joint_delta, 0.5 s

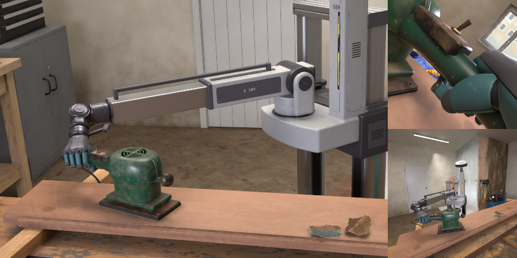R joints 8 90 326 61 -75 -79, 910 63 876, 14 39 -91, 42 81 42, 0, tips 43 61 101, 20 35 85, 5 30 78, -9 27 74, -21 29 68. Torso joints 512. Camera 1447 1833 1648, -44 -83 -34, -87 49 -7

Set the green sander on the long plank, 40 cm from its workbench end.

R500499499493506502586t478435522i501564535m499569545r496571548l492564535
